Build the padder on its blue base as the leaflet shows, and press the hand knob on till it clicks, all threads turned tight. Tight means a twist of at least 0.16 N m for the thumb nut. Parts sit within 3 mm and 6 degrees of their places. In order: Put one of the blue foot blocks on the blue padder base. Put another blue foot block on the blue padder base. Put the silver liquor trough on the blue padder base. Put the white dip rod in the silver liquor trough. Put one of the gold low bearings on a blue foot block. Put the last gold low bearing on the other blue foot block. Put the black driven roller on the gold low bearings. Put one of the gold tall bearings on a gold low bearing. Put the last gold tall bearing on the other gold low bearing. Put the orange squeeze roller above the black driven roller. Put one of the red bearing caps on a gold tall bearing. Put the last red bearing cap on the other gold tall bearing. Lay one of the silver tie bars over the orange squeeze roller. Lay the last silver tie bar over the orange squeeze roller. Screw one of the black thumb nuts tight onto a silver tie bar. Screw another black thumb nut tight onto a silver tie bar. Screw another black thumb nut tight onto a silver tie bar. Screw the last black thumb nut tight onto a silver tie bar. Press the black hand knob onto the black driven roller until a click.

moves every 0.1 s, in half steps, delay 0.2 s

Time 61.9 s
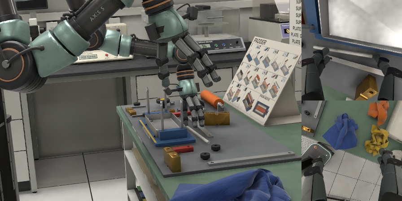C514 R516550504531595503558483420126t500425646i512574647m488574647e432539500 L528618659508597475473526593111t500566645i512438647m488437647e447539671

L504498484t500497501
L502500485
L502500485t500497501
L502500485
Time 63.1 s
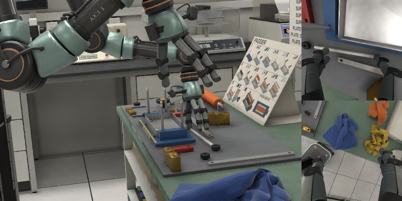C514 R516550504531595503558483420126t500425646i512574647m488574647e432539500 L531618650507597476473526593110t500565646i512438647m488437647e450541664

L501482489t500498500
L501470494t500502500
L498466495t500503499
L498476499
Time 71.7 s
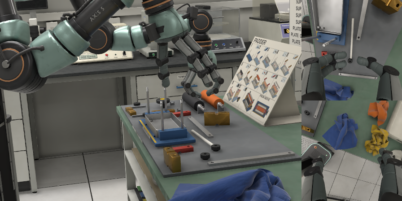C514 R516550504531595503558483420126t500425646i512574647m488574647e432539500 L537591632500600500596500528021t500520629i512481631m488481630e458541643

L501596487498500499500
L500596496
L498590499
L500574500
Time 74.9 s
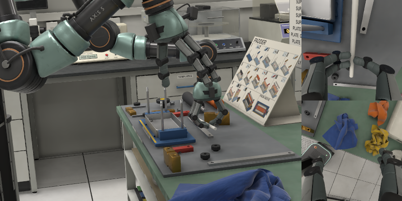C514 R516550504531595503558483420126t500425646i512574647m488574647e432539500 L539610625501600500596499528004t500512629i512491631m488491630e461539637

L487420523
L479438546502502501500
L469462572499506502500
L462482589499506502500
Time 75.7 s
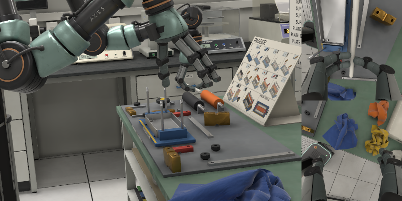C514 R516550504531595503558483420126t500425646i512574647m488574647e432539500 L528588649501600500597499524004t500512629i512491631m488491630e450542659

L466504577500506500500
L476506555499504502500
L485504531
hold
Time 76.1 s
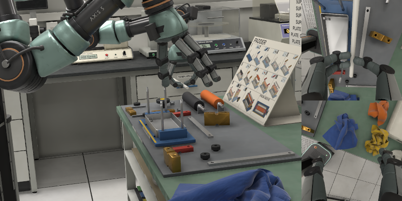C514 R516550504531595503558483420126t500425646i512574647m488574647e432539500 L522588665501600500598499520004t500512629i512491631m488491630e444539675

hold
hold
hold
hold
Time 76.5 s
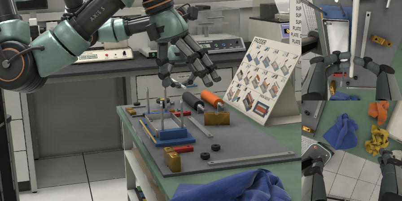C514 R516550504531595503558483420126t500425646i512574647m488574647e432539500 L521589667500600499598500520004t500512629i512491631m488491630e442537679

hold
L482500479502500505500
L467500456500500512500t500495498m500506497
L454500435500498516500
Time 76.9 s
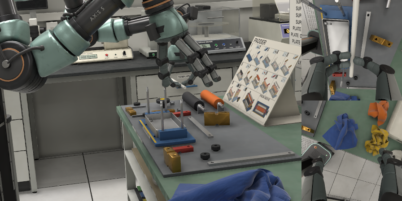C514 R516550504531595503558483420126t500425646i512574647m488574647e432539500 L520589667500600500598500520004t500512629i512491631m488491630e442537679

L448504430501498519500
L452516443499500522500
L462532465498500524500
L469552482495500529500
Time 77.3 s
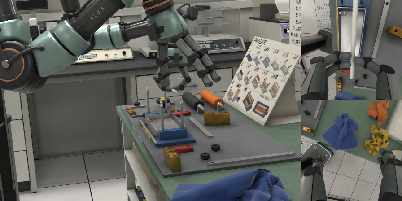C514 R516550504531595503558483420126t500425646i512574647m488574647e432539500 L511590653487599499597512520004t500512629i512491630m488491630e440542668

L468566491493500533500
L468570496492500535500
L471568495494500531500
L477560496495500525500
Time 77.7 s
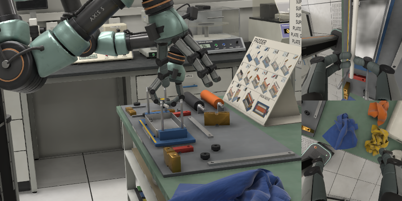C514 R516550504531595503558483420126t500425646i512574647m488574647e432539500 L503602650466594496592534519004t500512630i512491630m488491630e443543660

L485548498497500514500
L491538500499500506500
L496530500
L497524501
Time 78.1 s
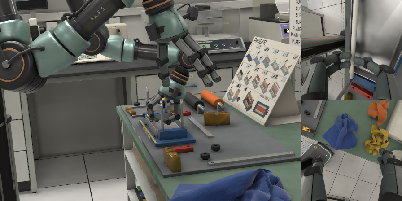C514 R516550504531595503558483420126t500425646i512574647m488574647e432539500 L499615649451587492585550518004t500512630i512491630m488491630e451542656

L497520501
hold
hold
hold
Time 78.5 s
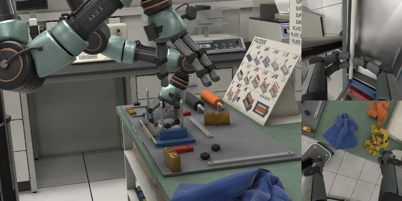C514 R515550503531595503558483420126t500425646i512574647m488574647e432539500 L499617649451587493585549518004t500510627i512490629m488490629e452542656

hold
L497506501
L496498503
L495494504
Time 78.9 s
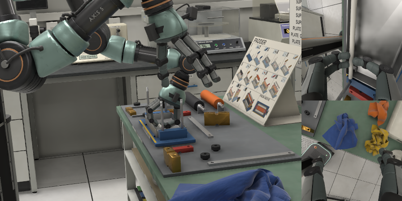C514 R516550503531595503558483420126t500425646i512574647m488574647e432539500 L499617649451587493585549518004t500510627i512489629m488489630e452542656

L494494506t500495498i500506498m500506498
L494496506
L495496504
hold
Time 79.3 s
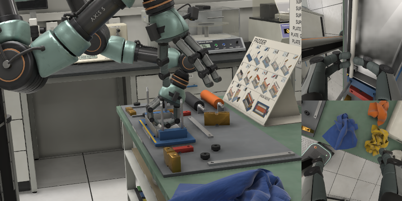C514 R516550504531595503558483420126t500425646i512574647m488574647e432539500 L499616649451587493585549518004t500511629i512491630m488490630e451542656

hold
hold
Lt500494496
hold
hold
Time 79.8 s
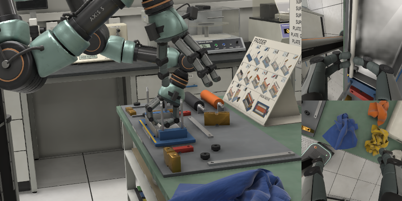C514 R516550504531595503558483420126t500425646i512574647m488574647e432539500 L499616650451587493585549518004t500511629i512491631m488490630e451542657

L498506499502502501500
L499512497502504501500
L499514497
L498512499
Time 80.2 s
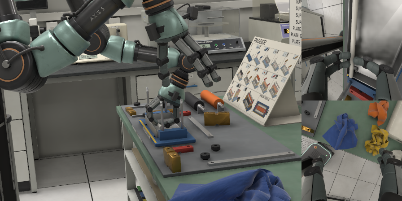C514 R516550504531595503558483420126t500425646i512574647m488574647e432539500 L499617649451587494585550517004t500511629i512491631m488490631e452542656

L497508498
hold
L494504499t500493495m500504499
hold
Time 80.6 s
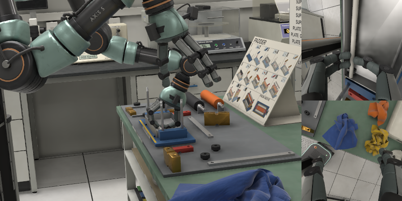C514 R516550504531595503558483420126t500425646i512574647m488574647e432539500 L499619649450587494585550517003t500511629i512491630m488491630e453542655

hold
L494502499
L494498499
hold
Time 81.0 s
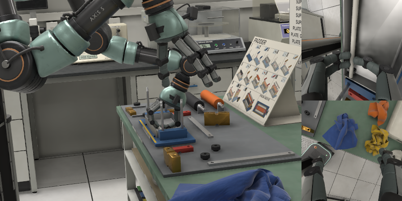C514 R516550504531595503558483420126t500425646i512574647m488574647e432539500 L499619649450587494585550517003t500511629i512491630m488491630e453542655

hold
hold
L496500500t500497498i500503499m500502500
Lt500499500i500501500m500501500
Lt500502500i500498500m500498500
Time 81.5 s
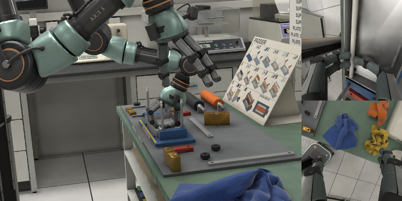C514 R516550504531595503558483420126t500425646i512574647m488574647e432539500 L499618649451587494585550517003t500511629i512491631m488491630e452542655

Lt500503500i500497500m500497500
Lt500504499i500495500m500495500
Li500495500
Lt500503500i500495501m500495501
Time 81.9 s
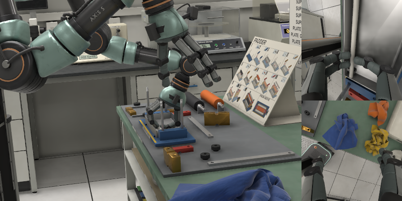C514 R516550504531595503558483420126t500425646i512574647m488574647e432539500 L499618649451587494585550517006t500513629i512490630m488490629e452542655

Li500496501m500495501
Li500496501
Lm500496502
Lt500502501i500496502
hold
L497500501t500502501i500497502m500496503
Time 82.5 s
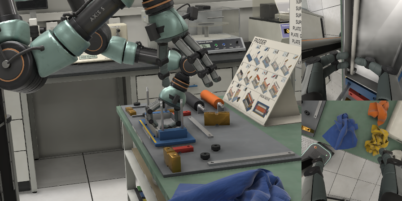C514 R516550504531595503558483420126t500425646i512574647m488574647e432539500 L499618649451587494585550517013t500516629i512485630m488486629e452542655

L497498501t500502501
L502490501
L508478502
L511468504501500494500i500501500m500500501
L510468503502500488500t500499500m500502499
L503474502502500480500
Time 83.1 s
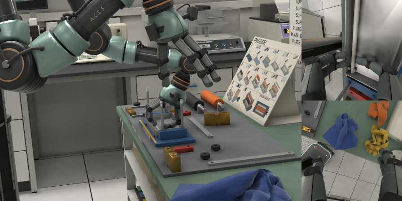C514 R516550504531595503558483420126t500425646i512574647m488574647e432539500 L500616649450587494585550517018t500518630i512483631m488483631e453542655

L497480501502500471500i500501499
L495482502503500465500
L493482501503500465500
L494482499502500467500
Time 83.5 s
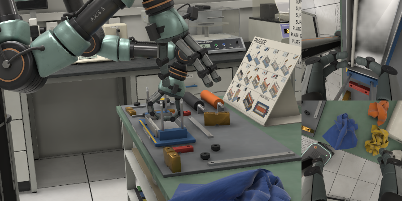C514 R516550504531595503558483420126t500425646i512574647m488574647e432539500 L502611650463593496591537518016t500517630i512484631m488484631e444544658

L496484500503500465500
L496486500503500470500
L496488500504500477500
L497490501502500485500
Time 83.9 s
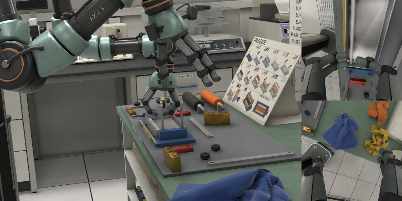C514 R516550504531595503558483420126t500425646i512574647m488574647e432539500 L501608650488599498598512518015t500517630i512485630m488484631e429545661

hold
hold
L497500501500500500500
hold
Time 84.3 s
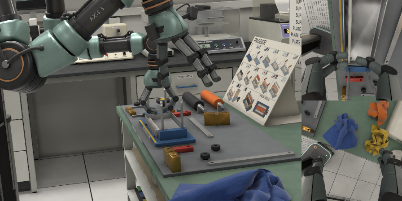C514 R516550504531595503558483420126t500425646i512574647m488574647e432539500 L501606650500600500598500518015t500517630i512485630m488484631e423544662

Lt500502502i500498502m500498502
Lt500513511i500486511m500486511
Lt500533518i500464518m500465518
Lt500548514i500452514m500452514
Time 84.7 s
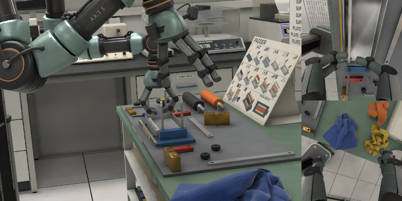C514 R516550504531595503558483420126t500425646i512574647m488574647e432539500 L501606650500600500598500518016t500517630i512484631m488484631e423544662

Lt500544505i500456505m500456505
Lt500526499
Lt500514498i500487498m500487498
hold
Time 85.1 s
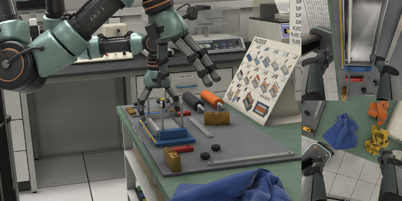C514 R516550504531595503558483420126t500425646i512574647m488574647e432539500 L501606650500600500598500518105t500562648i512439649m488439649e423544662

hold
hold
L504480521500488500500t500491500i500509500m500509500
L509460542500474500500t500488500i500512500m500512500
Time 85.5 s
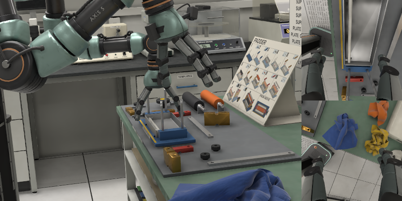C514 R516550504531595503558483420126t500425646i512574647m488574647e432539500 L501606650500600500598500518126t500575646i512426647m488426647e423544662

L514444561500462500500i500511499m500511499
L516438571500456500500t500492499i500510499m500510499
L519430577500452500500t500493500i500511500m500511500
L518432579500450500500t500494499i500513500m500512500
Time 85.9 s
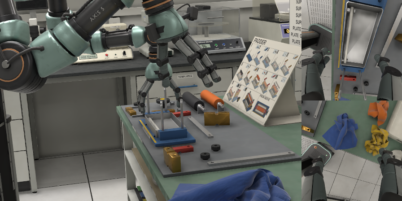C514 R516550503531595503558483420126t500425646i512574647m488574647e432539500 L503599657500600500594500534110t500565646i512437647m488437647e425542672

L519446584500446500500t500494499i500513500m500512500
L520466587498444499500t500493500i500512500m500512500
L522484592498440499500t500492500i500512500m500512500
L522492600500436500500t500492500i500512500m500512500
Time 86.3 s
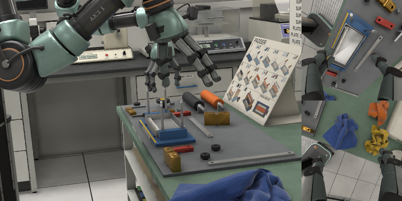C514 R516550504531595503558483420126t500425646i512574647m488574647e432539500 L507586674500600501575500566089t500557645i512451646m488450647e431529695

L522498600500436500500t500491500i500512500m500512500
L523498598500438500500t500491500i500511500m500511500
L524498596501438498500t500490500i500505500m500505500
L523500591501442498500t500490500i500504500m500505500
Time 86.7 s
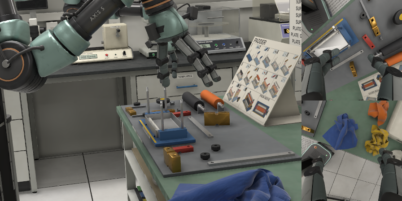C514 R516550504531595503558483420126t500425646i512574647m488574647e432539500 L513584697500600500533500594063t500546646i512466646m488466647e436513710

L515518568501456498500t500488500
L509542546500470500500t500498500i500503500
L505570528500480500500t500489498i500510498m500510498
L504584518503488499500t500498500i500501500m500501500
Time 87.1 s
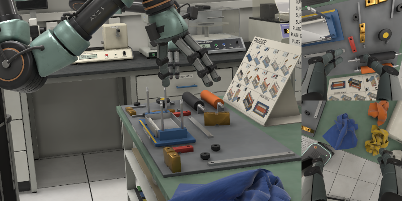C514 R516550504531595503558483420126t500425646i512574647m488574647e432539500 L517587715500600499496501600046t500534646i512471647m488471647e440513709

L501578510503492499500t500488497i500507498m500507498
L500560504t500500501i500496501m500496501
L499530502
hold
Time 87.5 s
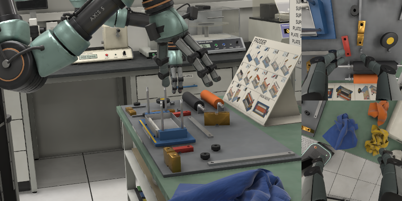C514 R516550504531595503558483420126t500425646i512574647m488574647e432539500 L518602718500600499487501599036t500529645i512476646m488476646e444521702

L498498499501500498500
hold
Li500499500 B499501500
B492504501
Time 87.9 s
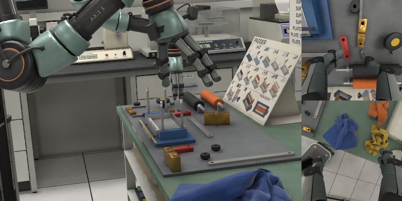C514 R516550504531595503558483420126t500425646i512574647m488574647e432539500 L519606719500600500487500599039t500529646i512473647m488473647e445522699

B482510503
B476513504
L487496507 B480511503
hold
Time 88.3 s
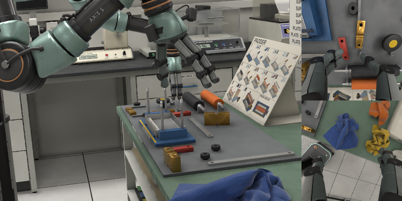C514 R513551507531595503559484421126t500425646i512574647m488574647e426539504 L515606722500600500486500599040t500529646i512472647m488473647e438522704

hold
hold
hold
hold
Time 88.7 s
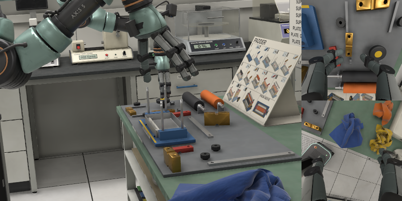C514 R507549512532595503559483421126t500425646i512574647m488574647e424539505 L508606726501600499485501599040t500529646i512472647m488473647e436523706

hold
hold
hold
hold
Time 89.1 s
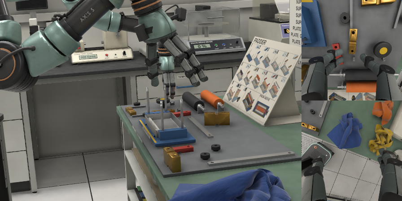C514 R510550510531595503559484421126t500425646i512574647m488574647e425539505 L510606725500600500486500599040t500529646i512472647m488473647e436522705

hold
L502518497
L497540501
L495554502
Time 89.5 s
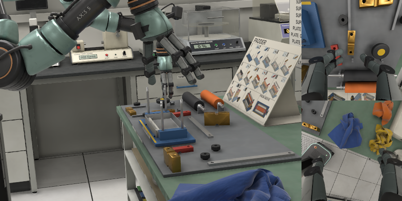C514 R509550511531595503559483421126t500425646i512574647m488574647e425539506 L509606726500600500486500599040t500529646i512472647m488473647e436522705

L496556500502500501500
L498546499
L499532497
L498518499
